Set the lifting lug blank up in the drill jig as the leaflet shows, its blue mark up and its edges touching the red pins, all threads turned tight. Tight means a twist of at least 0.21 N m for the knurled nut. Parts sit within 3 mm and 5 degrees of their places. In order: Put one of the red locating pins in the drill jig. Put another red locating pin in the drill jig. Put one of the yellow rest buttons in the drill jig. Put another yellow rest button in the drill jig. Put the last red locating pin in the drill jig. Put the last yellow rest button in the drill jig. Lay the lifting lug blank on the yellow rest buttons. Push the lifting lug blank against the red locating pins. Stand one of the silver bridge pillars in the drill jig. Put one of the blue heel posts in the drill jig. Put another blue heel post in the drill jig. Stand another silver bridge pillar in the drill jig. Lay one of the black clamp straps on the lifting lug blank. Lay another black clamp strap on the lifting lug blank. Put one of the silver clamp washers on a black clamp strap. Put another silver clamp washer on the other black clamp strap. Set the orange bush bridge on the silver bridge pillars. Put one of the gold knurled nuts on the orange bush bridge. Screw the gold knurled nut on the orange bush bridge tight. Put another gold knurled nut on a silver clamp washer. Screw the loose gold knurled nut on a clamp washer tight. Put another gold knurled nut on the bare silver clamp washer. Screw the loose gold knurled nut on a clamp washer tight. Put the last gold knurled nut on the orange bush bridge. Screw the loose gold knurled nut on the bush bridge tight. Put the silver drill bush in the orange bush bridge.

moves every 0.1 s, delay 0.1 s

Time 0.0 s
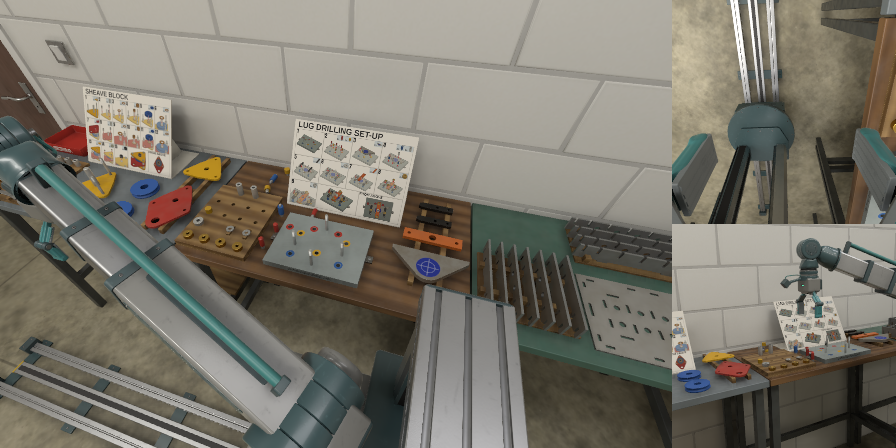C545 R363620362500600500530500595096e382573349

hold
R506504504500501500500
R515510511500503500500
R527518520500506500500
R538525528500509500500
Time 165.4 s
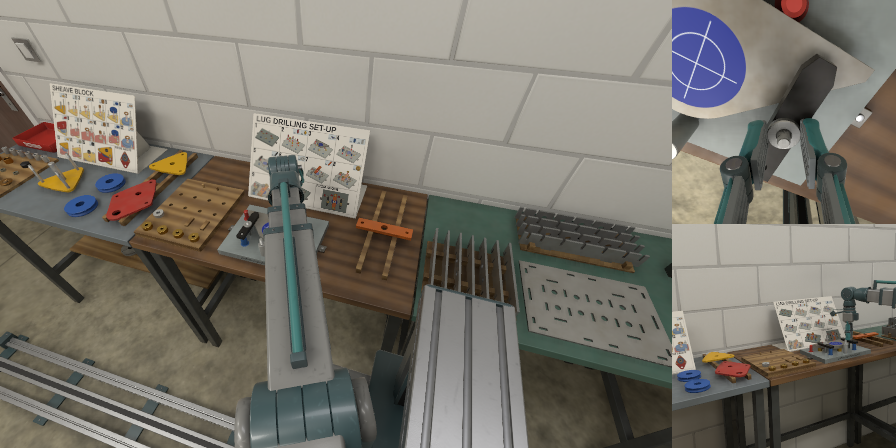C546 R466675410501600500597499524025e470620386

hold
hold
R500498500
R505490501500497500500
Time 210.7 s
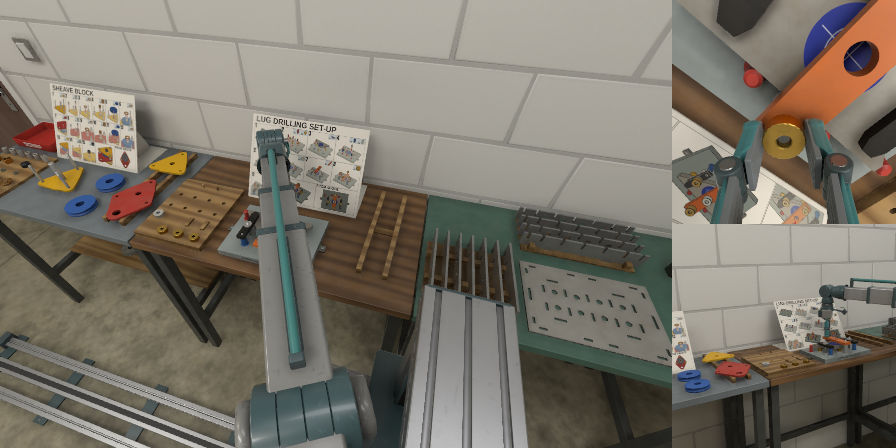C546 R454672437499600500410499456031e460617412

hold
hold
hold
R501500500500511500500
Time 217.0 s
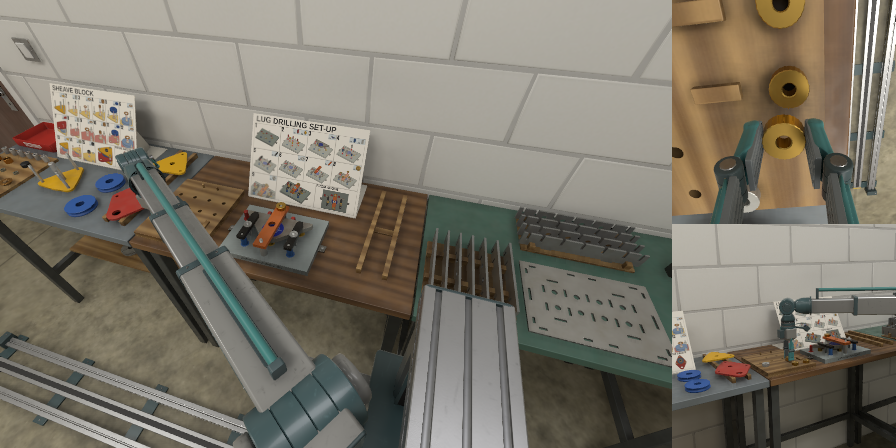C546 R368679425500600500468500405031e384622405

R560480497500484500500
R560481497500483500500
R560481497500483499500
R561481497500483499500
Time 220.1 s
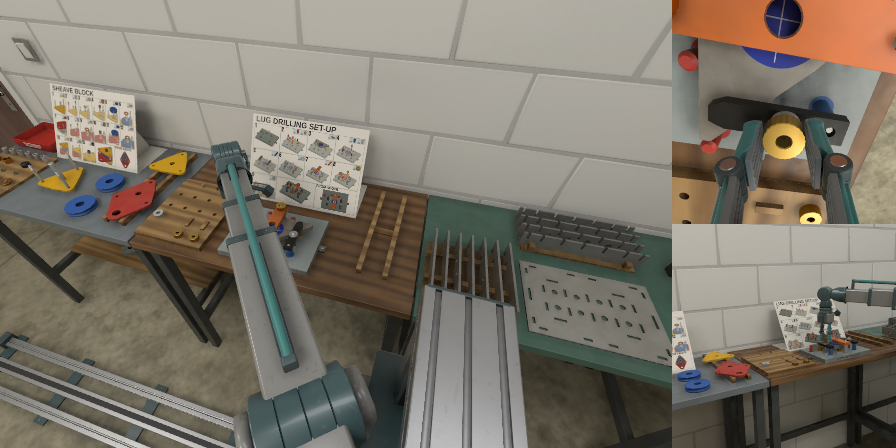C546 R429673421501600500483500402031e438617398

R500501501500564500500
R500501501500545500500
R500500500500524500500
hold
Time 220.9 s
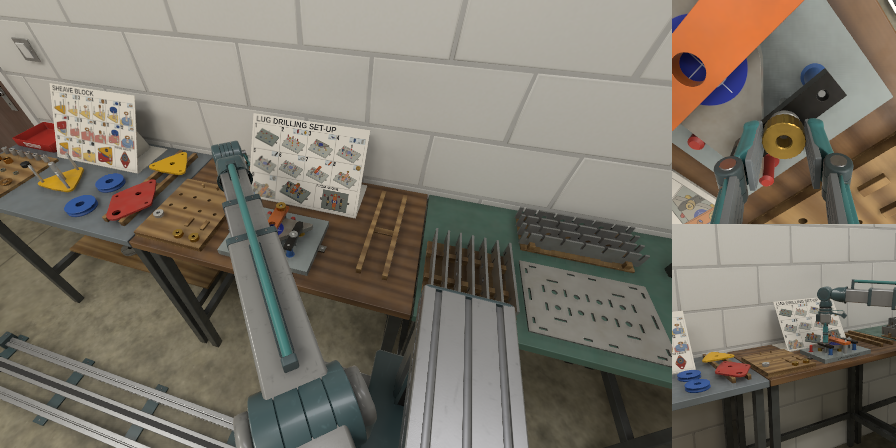C546 R429673421500600500417500444031e438617398

R500501501500436500500
R500500500500432500500
R500500499500431500500
R500500499500430500500
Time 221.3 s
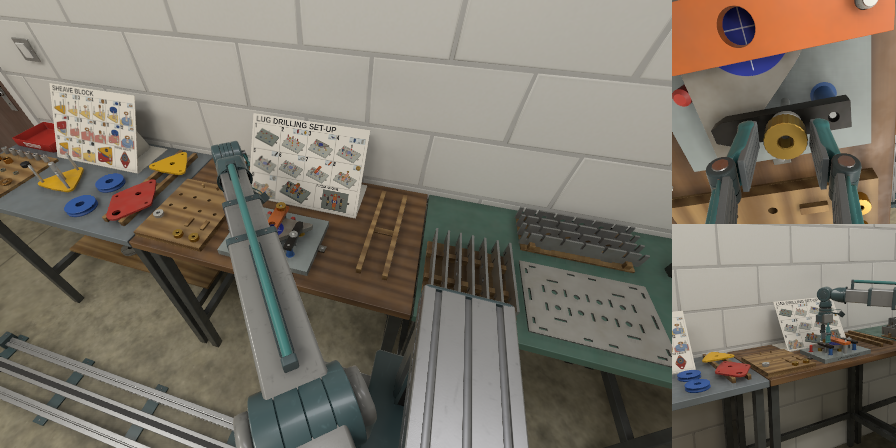C546 R429673421501600500465500406037e438618398

R500500500500430500500
R500500500499430500500
R500499500499431500500
R500500500499431500500
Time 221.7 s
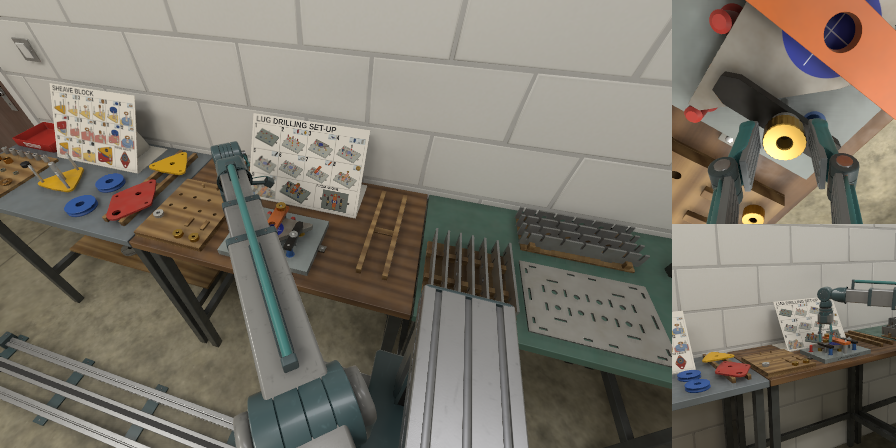C546 R429673421501600500547500412037e438618398

R500500500500430500500
R500500500500430500500
R500500500500430500500
R500500500499431500500
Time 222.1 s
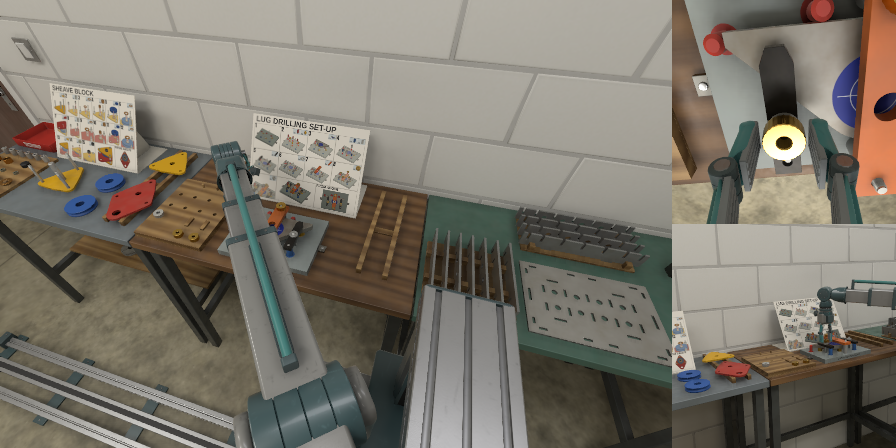C546 R429673421501600500599499485037e438618398

R500500500499431500500
R500500500499430500500
R499500500500430500500
R499500500500430500500
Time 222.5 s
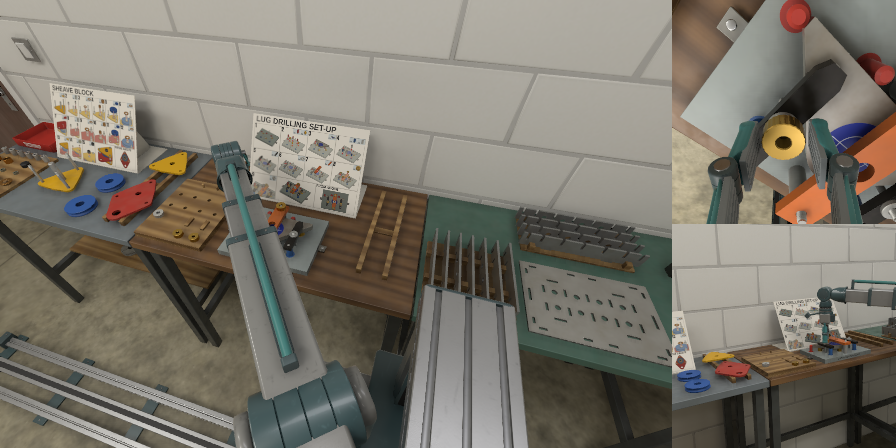C546 R429673421501600500584500555037e438618398

R500500500500431500500
R500500500499431500500
R500500500499430500500
R500500500499430500500
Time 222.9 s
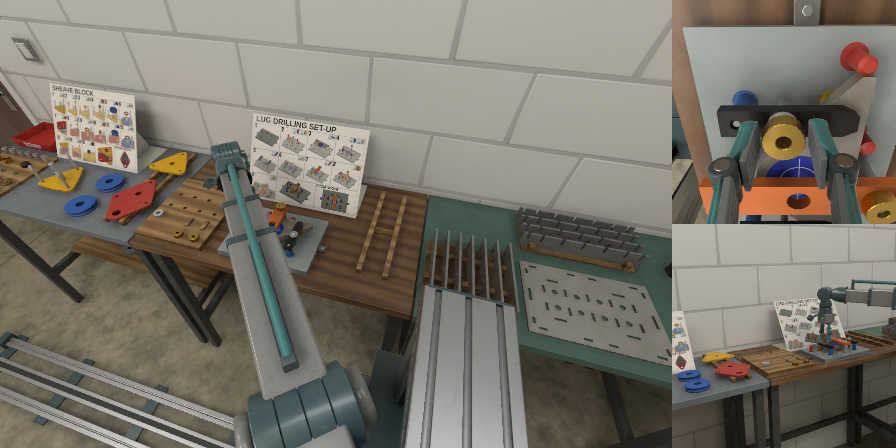C546 R429673421501600500505500600037e438618398

R500500500500430500500
R500500500500430501500
R500500500500430501500
R500500500500431500500
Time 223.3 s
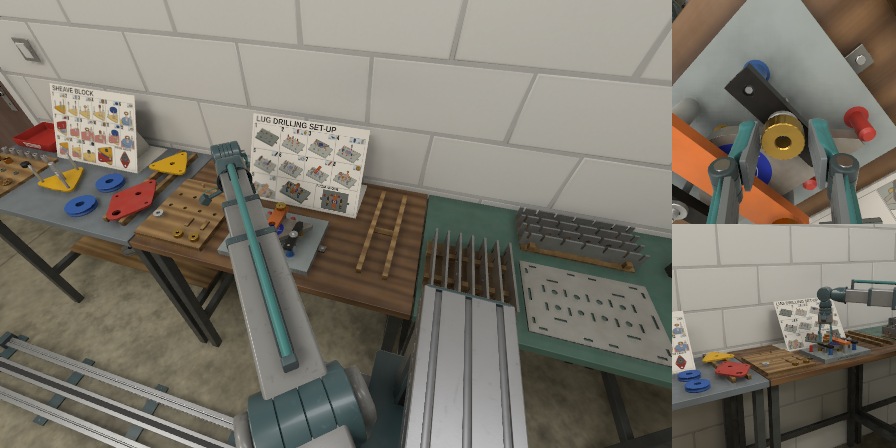C546 R429673421501600500437500577037e438618398

R500500500500431500500
R500499500500438500487
R500500500500476500500
R500500500500521500500
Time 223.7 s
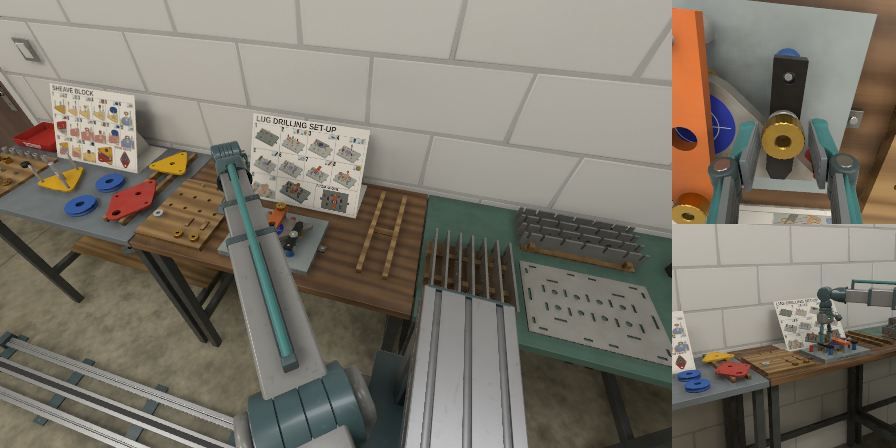C546 R429673421500600500400500500037e438617398

R500500500500554500500
R500500500500566500500
R500500500500569500500
R499500500500570500500
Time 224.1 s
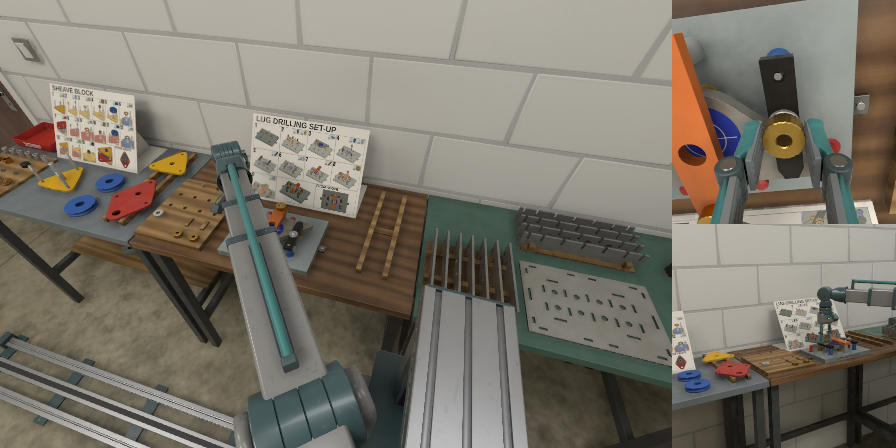C546 R429673421501600500416501555031e438617398

R499500500500570500490
R499500500501570500500
R499500500501570500500
R499500500501570500500
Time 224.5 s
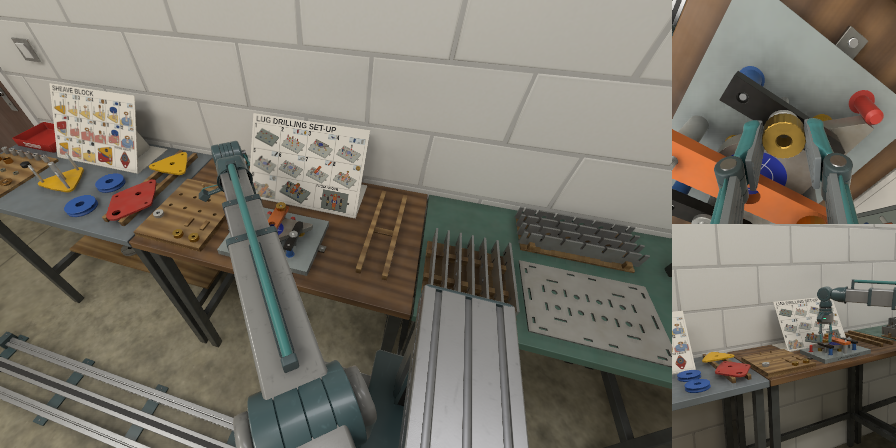C546 R429673421500600500475500597030e438617398

R499500500500569500500
R499500501500569500500
R499500501501570500500
R499500501501570500500
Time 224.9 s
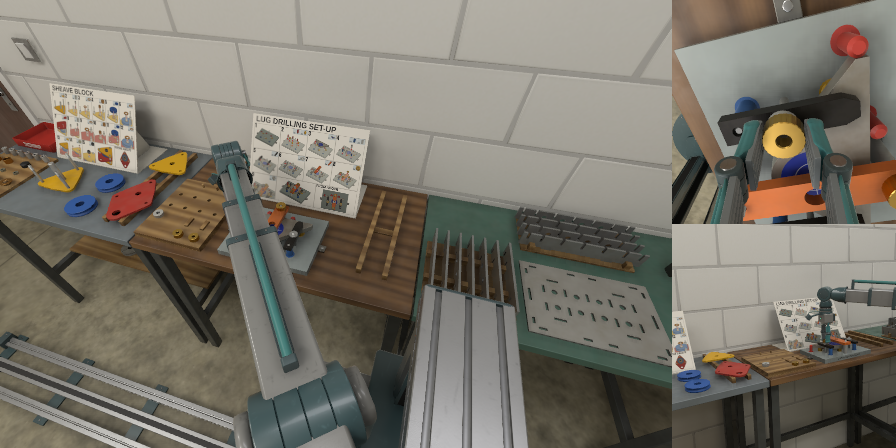C546 R429673421500600499554500584030e438618398

R499500501501570500500
R499500501500570499500
R499500501500570499500
R499500501500569499500
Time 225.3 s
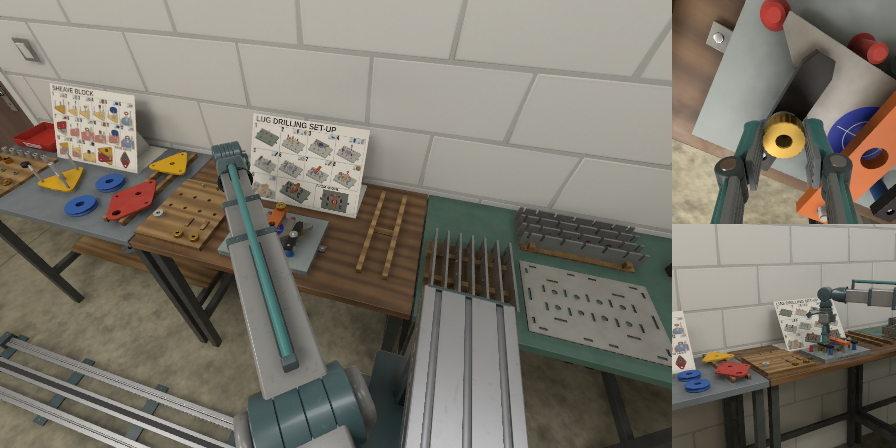C546 R429673421500600499600500505030e438618398

R500500501501569499500
R500500501501570499500
R500500501501570499500
R500500501500570500500
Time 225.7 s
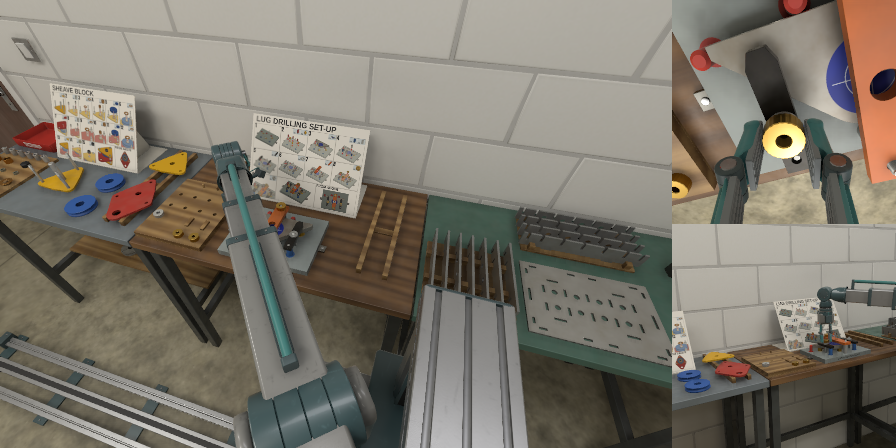C546 R429673421500600500571500429030e438618398

R500500501500570500500
R500500501500570500500
R500500501501569500500
R500500500501569499500
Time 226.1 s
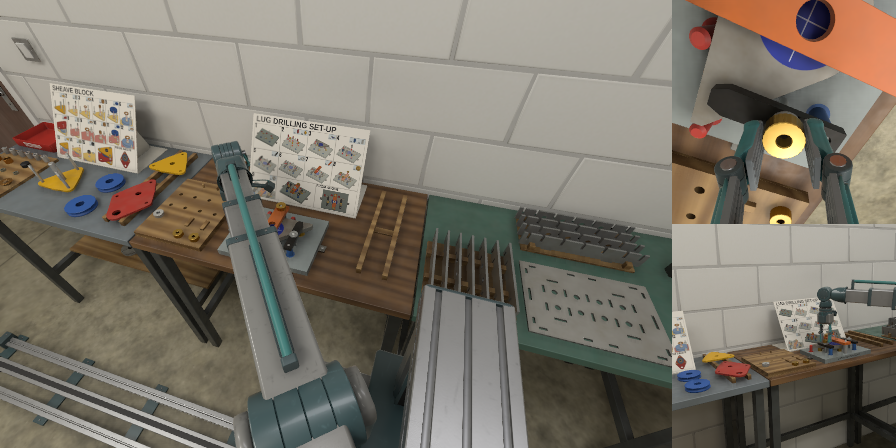C546 R429673421500600500495500400030e438618398

R500500500500570499500
R500500500500566499500
R500500500501547500500
hold
